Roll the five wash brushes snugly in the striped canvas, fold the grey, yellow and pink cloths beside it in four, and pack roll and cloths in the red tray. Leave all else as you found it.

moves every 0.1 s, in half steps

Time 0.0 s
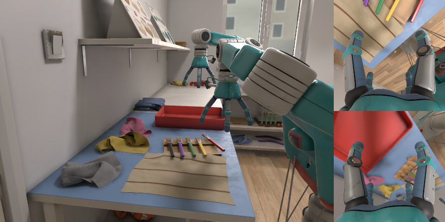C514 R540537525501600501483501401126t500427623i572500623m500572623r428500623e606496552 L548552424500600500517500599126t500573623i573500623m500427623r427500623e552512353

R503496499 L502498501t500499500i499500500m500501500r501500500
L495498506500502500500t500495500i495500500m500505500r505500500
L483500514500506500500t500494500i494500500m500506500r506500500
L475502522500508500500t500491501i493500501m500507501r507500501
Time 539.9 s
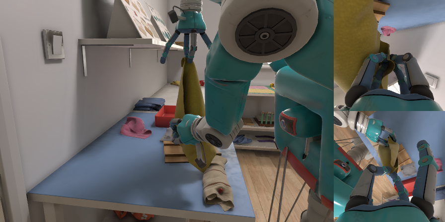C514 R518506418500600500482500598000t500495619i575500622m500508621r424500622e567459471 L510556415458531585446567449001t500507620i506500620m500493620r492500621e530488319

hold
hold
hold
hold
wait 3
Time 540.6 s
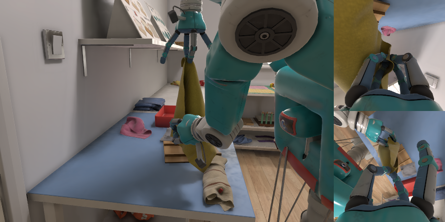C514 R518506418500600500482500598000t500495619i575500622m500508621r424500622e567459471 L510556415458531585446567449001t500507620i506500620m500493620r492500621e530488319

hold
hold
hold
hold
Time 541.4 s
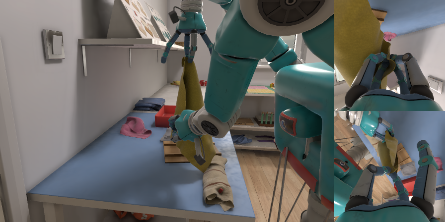C514 R519506421499600500483500598000t500495619i575500622m500508621r424500622e568459474 L510554410464543582444561443001t500507620i506500620m500493620r492500621e535480316

R504498519500500500500 L495480472476512496500e533456484
R505500518 L495480472475510498500m500525481e532460488
R504502519 L499480473475510498500
R503502517 L498478475476510496500
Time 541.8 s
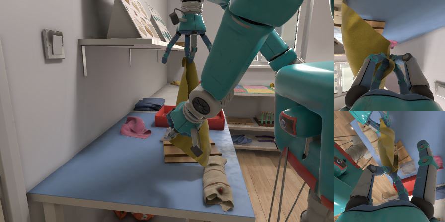C514 R519507425500600500482500598000t500495619i575500622m500508621r424500622e569459478 L509551404471559576441551438000t500507620i506500620m500493620r492500621e541472313

R503504517 L498476475476510496500
R503504517 L498476475475510498500
R504506515 L497476477475510498500
R502506514 L499474478476512496500
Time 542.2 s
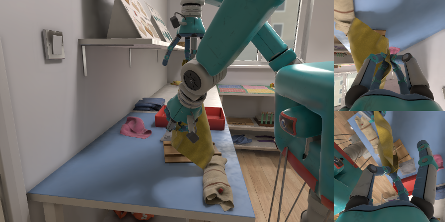C514 R519509429500600500482500598000t500495619i575500622m500508621r424500622e570459481 L508546399478572566438541434000t500507620i506500620m500493620r492500621e547465313

R502506514 L499474478476512496500
R503508512 L498472479475510498500
R503510512 L500472480475510498500
R501510512 L500472480477510497500
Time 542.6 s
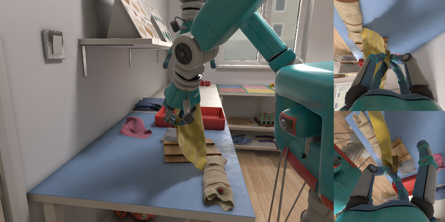C514 R520511432500600500482500598000t500495619i575500622m500508621r424500622e570460484 L508541394485584553433531432001t500507620i506500620m500493620r492500621e552461314

R500510511 L499472482477510497500e505494502
R500512509 L501470483475512498500e501500503
R502512510 L500468485475512498500e498502504
R501512507 L500468485476510496500e497500507
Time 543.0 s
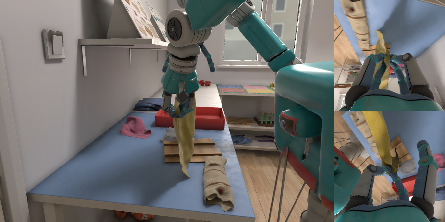C514 R519514434500600500482500598000t500495619i575500622m500508621r424500622e570461486 L508535390491592538428521433001t500507621i506500620m500493620r492500621e552460315

R499512506 L502468486476510496500e498496514
R500514504 L503468488475510498500
R500514504 L502468490475510498500
R501514503 L502466490476510496500e498498525
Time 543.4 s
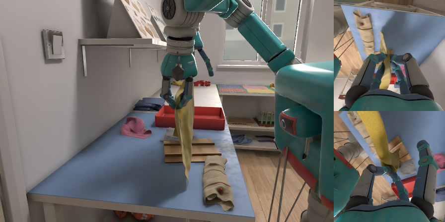C514 R519518435500600500482500598000t500495619i575500622m500508621r424500622e569461488 L508529387496598521424511436000t500507621i506500620m500493621r492500621e553459319

R500516500 L501466492477512497500e491504520
R498516499 L503468493477512497500e493500525
R498514499499502502500 L505468494475510498500e500496535
R499514497 L504468495477508498500r526500480e503494537
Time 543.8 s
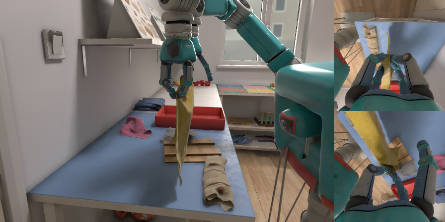C514 R518522435499600500483500599000t500495619i575500622m500508621r424500622e568462488 L509523385499600504419502441000t500507620i505500620m500493621r492500621e552458324

R501508498500500500500 L503478497486506498500
Lm500525480
hold
L502498501
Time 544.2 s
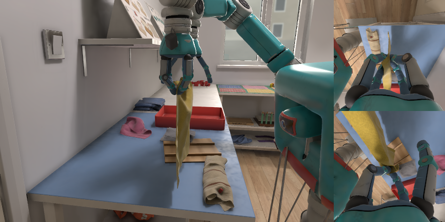C514 R518522434500600500483500598000t500495619i575500622m500508621r424500622e568463488 L509521385500600500418500442000t500507620i506500620m500494621r492500621e552458327

hold
hold
hold
hold
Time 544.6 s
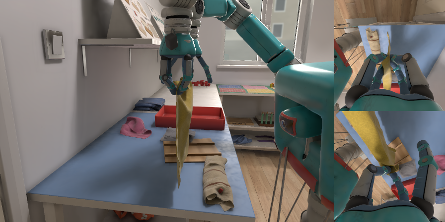C514 R518522434500600500483500598000t500495619i575500622m500508621r424500622e568463488 L509521385500600500418500442000t500507620i506500620m500494621r492500621e552458328

hold
hold
hold
hold
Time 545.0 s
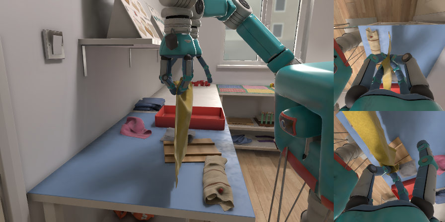C514 R518522434500600500483500598000t500495619i575500622m500508621r424500622e568463488 L509521385500600500418500442000t500507620i506500620m500494621r492500621e552458328

hold
hold
hold
hold
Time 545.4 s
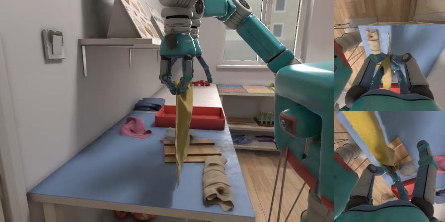C514 R518522434500600500483500598000t500495619i575500622m500508621r424500622e568463488 L509521385500600500418500442000t500507620i506500620m500494621r492500621e552458328

hold
hold
hold
hold
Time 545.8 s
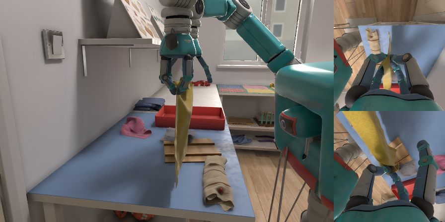C514 R518522434500600500483500598000t500495619i575500622m500508621r424500622e568463488 L509521385500600500418500442000t500507620i506500620m500494621r492500621e552458328

hold
R492498499502500514500 L494500499502500514500
R481502498506500527500 L483504499505500528500e511492481
R472504499507500534500 L472506499506500536500e506498476
